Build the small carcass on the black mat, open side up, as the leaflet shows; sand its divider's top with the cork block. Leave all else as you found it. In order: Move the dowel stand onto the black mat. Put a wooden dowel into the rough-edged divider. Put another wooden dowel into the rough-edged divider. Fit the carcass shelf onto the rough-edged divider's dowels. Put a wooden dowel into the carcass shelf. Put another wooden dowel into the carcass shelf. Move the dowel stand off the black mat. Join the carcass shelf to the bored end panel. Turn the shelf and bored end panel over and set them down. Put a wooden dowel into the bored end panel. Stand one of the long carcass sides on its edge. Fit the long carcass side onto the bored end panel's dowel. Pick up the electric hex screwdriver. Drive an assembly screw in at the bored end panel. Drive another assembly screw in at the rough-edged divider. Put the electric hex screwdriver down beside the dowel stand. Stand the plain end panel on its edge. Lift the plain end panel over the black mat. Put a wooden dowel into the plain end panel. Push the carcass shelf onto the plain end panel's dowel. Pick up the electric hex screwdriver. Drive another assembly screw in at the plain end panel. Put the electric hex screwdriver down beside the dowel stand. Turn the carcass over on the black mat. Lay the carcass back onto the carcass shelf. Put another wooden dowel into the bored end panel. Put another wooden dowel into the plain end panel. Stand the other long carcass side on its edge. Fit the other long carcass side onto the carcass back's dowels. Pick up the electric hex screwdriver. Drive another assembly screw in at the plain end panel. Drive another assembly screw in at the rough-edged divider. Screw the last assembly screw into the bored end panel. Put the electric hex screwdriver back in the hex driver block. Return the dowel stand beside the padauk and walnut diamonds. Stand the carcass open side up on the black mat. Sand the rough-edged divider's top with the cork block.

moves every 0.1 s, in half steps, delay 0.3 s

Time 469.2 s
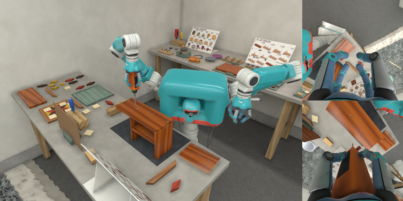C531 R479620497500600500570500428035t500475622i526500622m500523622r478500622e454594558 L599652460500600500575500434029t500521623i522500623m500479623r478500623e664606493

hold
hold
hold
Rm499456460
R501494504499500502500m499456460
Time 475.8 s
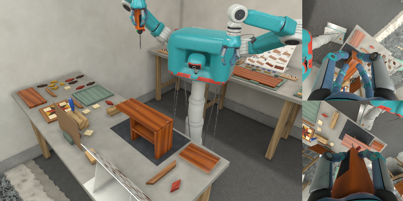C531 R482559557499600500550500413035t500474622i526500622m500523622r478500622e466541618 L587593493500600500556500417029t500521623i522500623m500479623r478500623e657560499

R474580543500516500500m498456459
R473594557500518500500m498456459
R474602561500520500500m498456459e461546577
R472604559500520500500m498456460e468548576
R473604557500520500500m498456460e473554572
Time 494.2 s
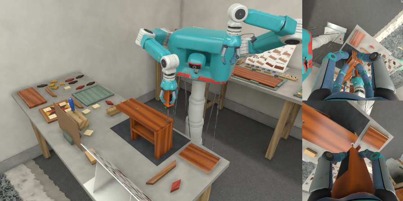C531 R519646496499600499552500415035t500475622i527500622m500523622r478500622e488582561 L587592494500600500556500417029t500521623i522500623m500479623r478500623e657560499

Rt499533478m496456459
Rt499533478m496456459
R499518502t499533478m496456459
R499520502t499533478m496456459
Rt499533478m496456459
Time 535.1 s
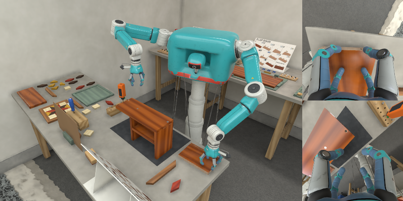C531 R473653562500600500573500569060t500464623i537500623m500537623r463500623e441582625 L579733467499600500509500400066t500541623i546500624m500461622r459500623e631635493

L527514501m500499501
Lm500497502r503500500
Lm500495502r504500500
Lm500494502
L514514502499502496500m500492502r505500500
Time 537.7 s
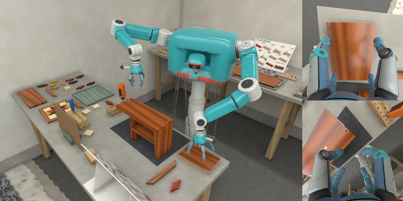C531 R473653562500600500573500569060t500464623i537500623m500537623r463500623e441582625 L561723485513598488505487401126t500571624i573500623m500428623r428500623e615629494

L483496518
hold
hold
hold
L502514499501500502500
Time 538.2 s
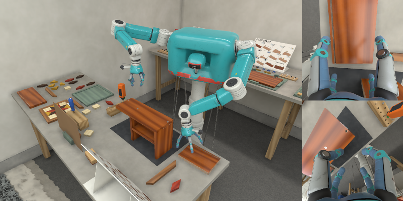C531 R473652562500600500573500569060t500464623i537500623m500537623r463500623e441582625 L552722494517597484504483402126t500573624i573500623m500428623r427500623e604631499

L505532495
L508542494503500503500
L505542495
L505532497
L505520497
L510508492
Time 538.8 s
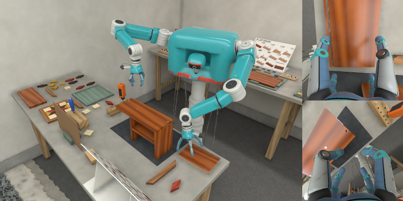C531 R473653562500600500573500569060t500464623i537500623m500537623r463500623e441582625 L553730493515598486504485401126t500573624i573500623m500428623r427500623e605636502

L518502486
L526498480
L529498477
L532498473
L531496475
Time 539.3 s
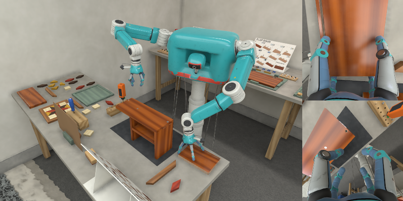C531 R473653562500600500573500569060t500464623i537500623m500537623r463500623e441582625 L556734490515598486504485401126t500573624i573500623m500427623r427500623e607638501

L526496478r501500501
L519498484
L510498492
hold
hold
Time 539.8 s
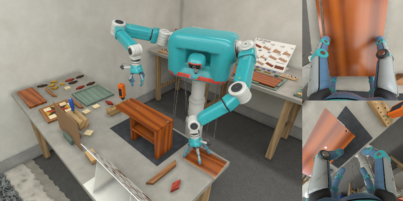C531 R473653562500600500573500569060t500464623i537500623m500537623r463500623e441582625 L563734484515598486504485401126t500573624i573500623m500427623r427500623e613637498

R521468485 L498488506
R540438467 L496472509r502500501
R545426460 L500434506r501500500
R543432464 L509398506501500502500e531426461
R526458480 L518384509505500503500r499500499
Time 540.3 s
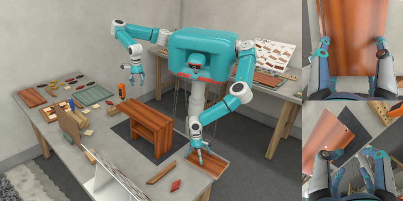C531 R476648559500600500573500569060t500464623i537500623m500537623r463500623e442580621 L563733484515598486504485401126t500573624i573500623m500427623r427500623e613635497

R509484496 L529386514507500504500
R501496502501500498500 L533386517505500505500
L533384517505502505500
L533386515507502506500
L533386515507500506500
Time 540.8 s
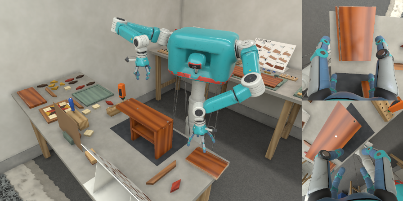C531 R483637553500600500573500569060t500464623i537500623m500537623r463500623e445576614 L568705486512599489504488401126t500573624i573500623m500427623r427500623e627614487

Re500502500 L533386515507500504500e556428500
L533386515507500504500e552430505
L531386514505500505500e555434510
L533388515505500505500
L533386515507500504500
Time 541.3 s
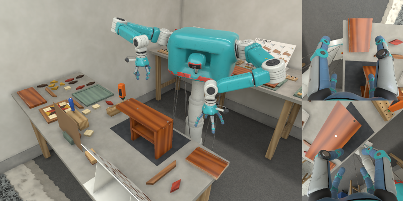C531 R483637553501600500573499569060t500464623i537500623m500537623r463500623e445577614 L577674489506600494504494400126t500573624i573500623m500427623r427500623e644594486

L533390515507500504500
L528406513505502503500
L520430509503502503500
L511460505
hold
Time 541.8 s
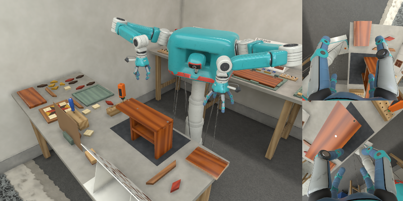C531 R483637553501600500573499569060t500464623i537500623m500537623r463500623e445576614 L585644493501600499504499400126t500573624i573500623m500427623r427500623e658580491

hold
hold
L502498501 B499500500
B491500500
B476500500
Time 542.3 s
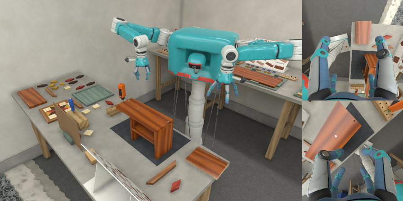C531 R483637553501600500573499569060t500464623i537500623m500537623r463500623e445576614 L587637494500600500503500400126t500573624i573500623m500427623r427500623e660578492

B463500500
B454500500
B451500500
B456500500
B465500500
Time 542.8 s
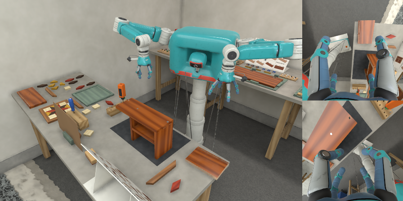C531 R489637564501600500573499569060t500464623i537500623m500537623r463500623e452576628 L593637504500600500504500400126t500573624i573500623m500427623r427500623e668578506

B480500500
B493500502
R497500495 L497500495 B498500507
B500500516
B501500525
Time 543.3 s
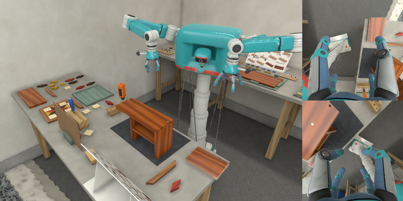C531 R498637580500600500573500569060t500464623i537500623m500537623r463500623e459576640 L603637520500600500504500400126t500573624i573500623m500427623r427500623e675578518

B500501531
R503496503 B500502537
R501498498 L502498501 B501504544
L501500498502498501500 B501504551
B501506556
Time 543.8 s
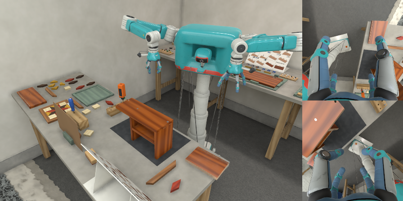C531 R501637573501600500567500574060t500464623i537500623m500537623r463500623e458576628 L610637522500600500511500401126t500573624i573500623m500427623r427500623e684578527

L501496502 B501508560
R501498502 B500510563
R502498501 L502498501 B500512568
B501514574
B502516577
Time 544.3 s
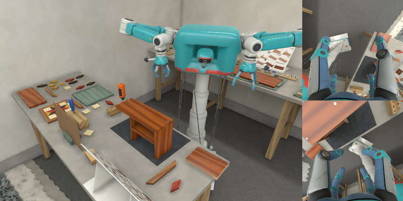C531 R514637554500600500550499586060t500464623i537500623m500537623r463500623e460576599 L631637527500600501533501405126t500573624i573500623m500427623r427500623e703578549

B503518577
R500498500 B503521574
B502524570
B501526572
B501529571
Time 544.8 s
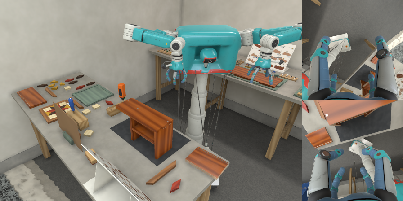C531 R539637533500600501522499598060t500464623i537500623m500537623r463500623e474576558 L658637542500600500560501420126t500573624i573500623m500427623r427500623e721578585

B501532569
B501534568
B501537563
B501540553
L500498500 B500543548
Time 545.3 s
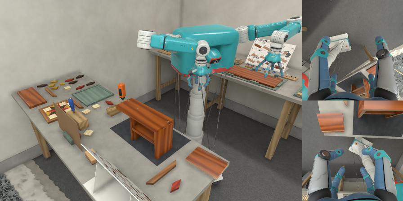C531 R569637518500600501491499600060t500464623i537500623m500537623r463500623e501576522 L680637564500600500581501442126t500573624i573500623m500427623r427500623e726578624

B499545543
B499548537
B498550533
B497552527
R498498501 B497553525
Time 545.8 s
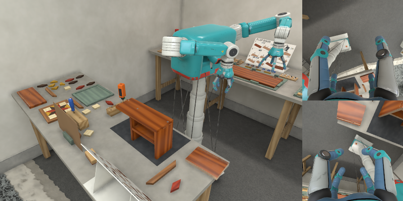C531 R598637512500600501465499594060t500464623i537500623m500537623r463500623e530576499 L693637586499600500594501465126t500573624i573500623m500427623r427500623e722578655

B497555524
L501498502 B497557512
B496557510
B497557514
hold
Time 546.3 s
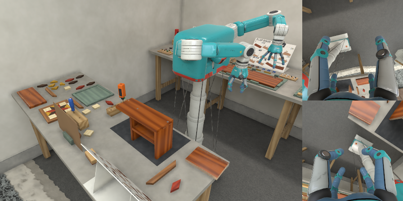C531 R613637512500600501453499588060t500464623i537500623m500537623r463500623e543576492 L698637597499600500597501477126t500573624i573500623m500427623r427500623e719578667

B504557512
R502498499 B513558504
L505500495500502500500 B524557486
B533556478
R497500495 B540555478
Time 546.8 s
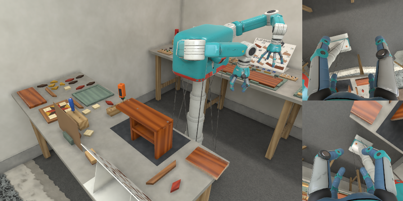C531 R619637514500600500448500586060t500464623i537500623m500537623r463500623e553576488 L699637604500600500599500483126t500573624i573500623m500427623r427500623e717578673

B548554477
B555553477
B561552477
B566551477
B569550477
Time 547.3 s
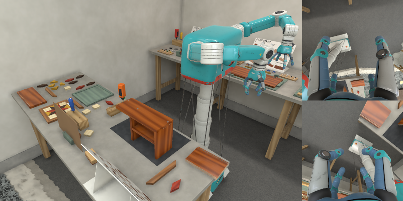C531 R635637500500600500448500585060t500464623i537500623m500537623r463500623e570576473 L715637590500600500598500483126t500573624i573500623m500427623r427500623e734578658

B571549477
B572547477
L498498499 B573546477
B571545476
B568544476
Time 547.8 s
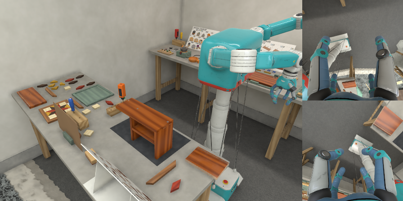C531 R661637477500600501448500585060t500464623i537500623m500537623r463500623e597576449 L741637566500600500598500483126t500573624i573500623m500427623r427500623e761578634

B564543476
B560542476
B552541476
R496496501 B545540476
B539540476
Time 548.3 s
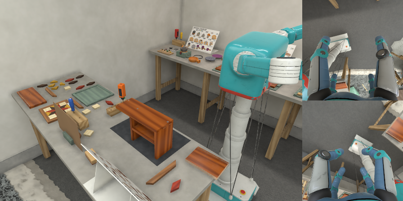C531 R688637453500600501448499585060t500464623i537500623m500537623r463500623e622576426 L768637542500600500599500483126t500573624i573500623m500427623r427500623e787578612

B530539476
B521539476
B512539476
B505539474
B502538476
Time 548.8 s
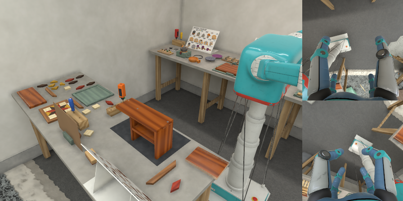C531 R703637439500600501448499585060t500464623i537500623m500537623r463500623e635576415 L783637529500600500599501483126t500573624i573500623m500427623r427500623e799578600

B501536490
L501498502 B502536487
B502536475
B501535463
L492496500 B500533462
